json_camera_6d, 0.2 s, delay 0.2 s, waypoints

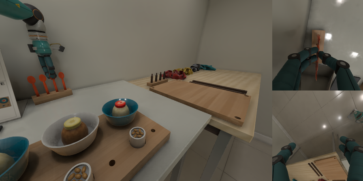R 529 -76 -144, 23 85 48, -96 29 -6, 112, tips 0 -65 145, 12 64 147, -12 63 147. L -404 -75 466, 1 93 38, 78 23 -59, 0, tips 0 8 145, 12 -6 147, -12 -6 147. Base. Head 19 22. Camera 222, 0 -93 -37
{"right": {"position": [0.529, -0.076, -0.144], "rotation": [0.191, 0.449, -0.873, -0.955, 0.290, -0.060], "gripper": 0.112, "thumb": [0.000, -0.065, 0.145], "index": [0.012, 0.064, 0.147], "middle": [-0.012, 0.063, 0.147]}, "left": {"position": [-0.404, -0.075, 0.466], "rotation": [0.631, -0.298, 0.716, 0.776, 0.232, -0.587], "gripper": 0.000, "thumb": [0.000, 0.008, 0.145], "index": [0.012, -0.006, 0.147], "middle": [-0.012, -0.006, 0.147]}, "base": [0.000, 0.000, 0.000], "head": [0.336, 0.384]}

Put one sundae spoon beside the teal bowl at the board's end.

{"right": {"position": [0.529, -0.077, -0.144], "rotation": [0.191, 0.449, -0.873, -0.955, 0.290, -0.060], "gripper": 0.113, "thumb": [0.000, -0.065, 0.145], "index": [0.012, 0.064, 0.147], "middle": [-0.012, 0.064, 0.147]}, "left": {"position": [-0.404, -0.100, 0.455], "rotation": [0.625, -0.299, 0.721, 0.781, 0.223, -0.584], "gripper": 0.000, "thumb": [0.000, -0.009, 0.135], "index": [0.012, 0.008, 0.139], "middle": [-0.012, 0.008, 0.139]}, "base": [0.000, 0.000, 0.000], "head": [0.335, 0.384]}
